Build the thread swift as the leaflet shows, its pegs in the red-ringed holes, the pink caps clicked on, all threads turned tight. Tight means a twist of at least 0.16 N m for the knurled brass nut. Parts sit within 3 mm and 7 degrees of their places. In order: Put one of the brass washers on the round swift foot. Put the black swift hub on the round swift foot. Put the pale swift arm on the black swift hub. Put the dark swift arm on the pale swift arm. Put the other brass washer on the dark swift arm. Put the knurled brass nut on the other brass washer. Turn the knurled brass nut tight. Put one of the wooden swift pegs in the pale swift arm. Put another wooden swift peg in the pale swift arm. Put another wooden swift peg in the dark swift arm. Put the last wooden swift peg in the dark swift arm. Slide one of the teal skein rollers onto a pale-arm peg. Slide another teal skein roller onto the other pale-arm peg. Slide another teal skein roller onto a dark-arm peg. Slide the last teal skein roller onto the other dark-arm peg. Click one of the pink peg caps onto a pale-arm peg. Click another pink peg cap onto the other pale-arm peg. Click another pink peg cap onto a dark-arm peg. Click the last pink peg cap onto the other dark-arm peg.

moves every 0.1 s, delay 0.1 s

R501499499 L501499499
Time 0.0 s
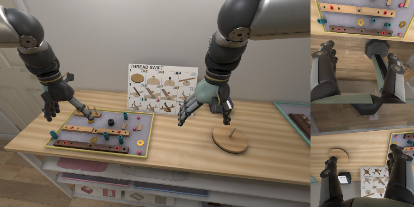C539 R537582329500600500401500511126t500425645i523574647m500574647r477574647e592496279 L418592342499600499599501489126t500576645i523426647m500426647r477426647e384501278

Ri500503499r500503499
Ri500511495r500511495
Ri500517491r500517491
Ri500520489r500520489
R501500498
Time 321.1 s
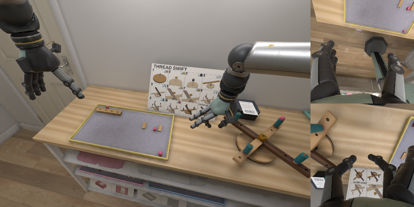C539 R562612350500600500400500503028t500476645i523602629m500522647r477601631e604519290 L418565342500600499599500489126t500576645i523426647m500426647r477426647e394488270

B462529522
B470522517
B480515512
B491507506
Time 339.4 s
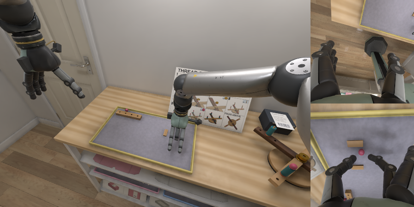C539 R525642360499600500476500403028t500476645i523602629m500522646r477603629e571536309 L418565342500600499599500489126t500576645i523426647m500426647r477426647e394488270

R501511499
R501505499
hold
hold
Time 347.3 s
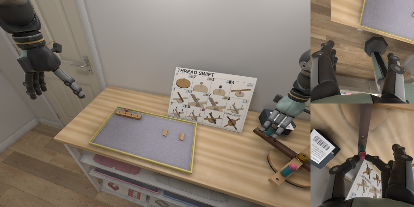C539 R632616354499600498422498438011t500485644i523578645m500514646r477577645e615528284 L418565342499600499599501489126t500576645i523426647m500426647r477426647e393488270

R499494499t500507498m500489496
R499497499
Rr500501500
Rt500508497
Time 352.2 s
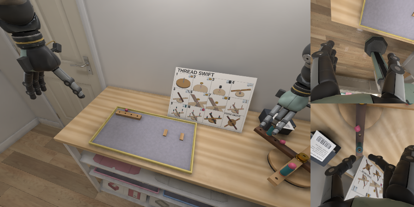C539 R630610354498600498417497445029t500476645i523600631m500522646r477598633e614525284 L418565342499600499599501489126t500576645i523426647m500426647r477426647e393488270

R477497500499529494500r500504496
R473497500499533493500
R472497499500534493500e489494507
R472497499501534493500e487491507
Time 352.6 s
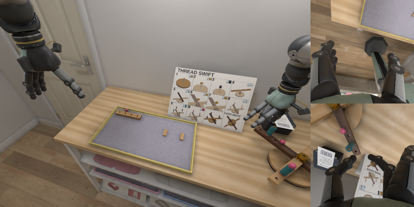C539 R619609355506600496401506487028t500476645i523600631m500522647r477598633e613525284 L418565342499600499599501489126t500576645i523426647m500426647r477426647e394488270

R473497499502533493500r500504496e484491510
R475498499502531493500e483493511
R479498500502526494500e484495510
R484498500503521495500e486494508
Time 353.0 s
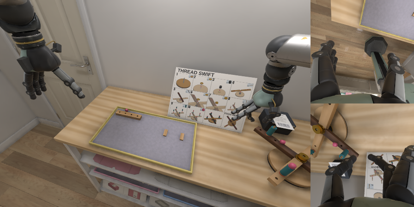C539 R609608355515599494407516534028t500476645i523600631m500522647r477598633e608521287 L418565342499600499599501489126t500576645i523426647m500426647r477426647e394488270

R489499499502515497500r500504496e489496506
R493498499501509498500
hold
hold
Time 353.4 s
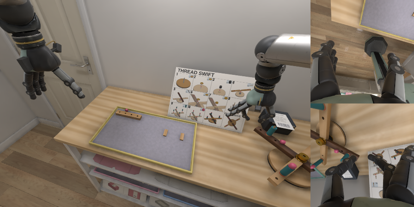C539 R604608355518598493417519552028t500476645i523600631m500522647r477598633e604518289 L418565342499600499599500489126t500576645i523426647m500426647r477426647e394488270

Rr500504496
hold
B501500499
B505503489
B513508473
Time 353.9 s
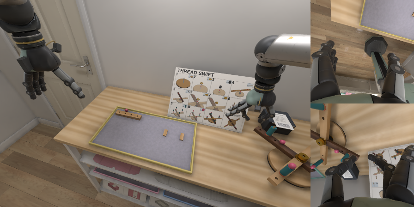C539 R604608355518598493417519552028t500476645i523600631m500522647r477597634e604518290 L418565342499600499599500489126t500576645i523426647m500426647r477426647e394488270

Rr500504496 B521513457
B528517445
B532518438
B533519435
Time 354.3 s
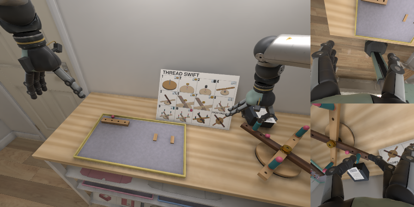C539 R604608356518598493417519552028t500476645i523600631m500522647r477597634e602519291 L418565343499600499599500489126t500576645i523426647m500426647r477426647e394488267

B530518439
Rr500504497 B526515447
B520511459
B511507476
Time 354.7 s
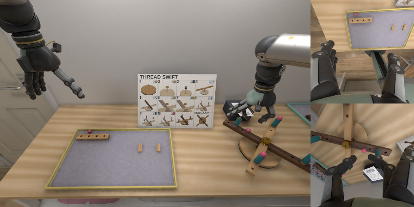C539 R604608355518598493417519552028t500476645i523600631m500522647r477598634e603518289 L418565342500600499599500489126t500576645i523426647m500426647r477426647e394488266

R500499497r500504496
Rr500504497
hold
hold
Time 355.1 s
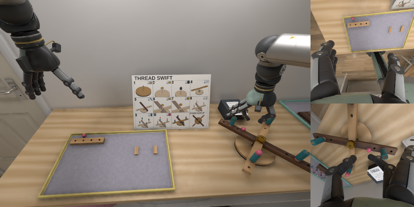C539 R604607355518598493417519552028t500476645i523600631m500522647r477600631e604518289 L418565342499600499599500489126t500576645i523426647m500426647r477426647e394488270

hold
hold
hold
hold
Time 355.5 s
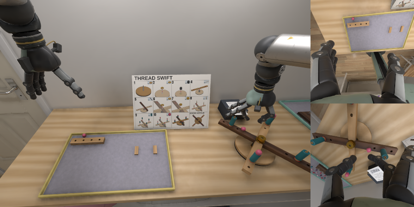C539 R604608355518598493417519552028t500476645i523600631m500522647r477603629e604518289 L418565342499600499599500489126t500576645i523426647m500426647r477426647e394488270

hold
hold
R500502501501507498500
R500504503502515496500e490502508
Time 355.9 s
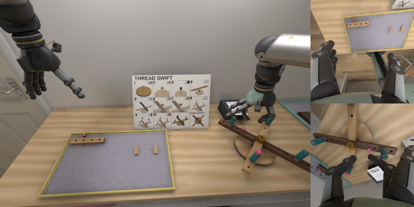C539 R604608355518598493417519553028t500476645i523600631m500522647r477603629e604518289 L418565342499600499599500489126t500576645i523426647m500426647r477426647e394488270

R500505504504523494500e486501510
R501506505506530492500e486506512
R500508505507532491500e486511514
R501509505508533491500e484509514
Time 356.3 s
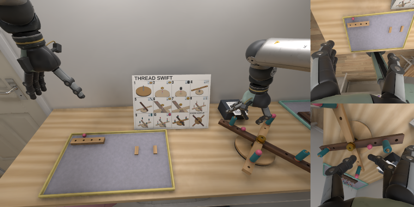C539 R605611357525596491446522581028t500476645i523600631m500522647r477603629e599519293 L418565342499600499599500489126t500576645i523426647m500426647r477426647e394488270

R501508505509533491500e482506513
R501508505509532491500
R500507505509529491500
R500507504509525492500
